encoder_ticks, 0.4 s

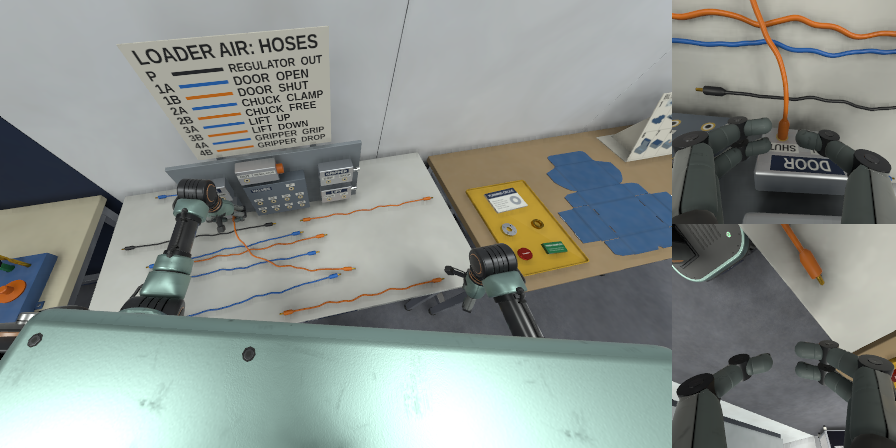R joints -19 28 115 14 -102 34, 298 -391 81, -10 -23 -97, 91 -41 0, 21, tips 0 -20 129, 12 19 131, -12 19 131. L joints 10 24 87 20 -83 -73, 521 407 90, 23 8 -97, -31 95 0, 23, tips 0 20 129, 12 -20 130, -12 -20 131. Torso joints 862. Base. Camera 120 4 787, 50 3 -87, 6 -100 0
1833,2367,3362,2211,889,2435,21,0,-20,129,12,19,131,-12,19,131,2161,2323,3033,2273,1099,1213,23,0,20,129,12,-20,130,-12,-20,131,862,0,0,2048

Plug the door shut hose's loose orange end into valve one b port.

1780,2500,3338,2328,978,2496,21,0,-20,129,12,19,131,-12,19,131,2077,2284,3187,2167,992,1575,22,0,21,129,12,-20,131,-12,-19,131,862,0,0,2048
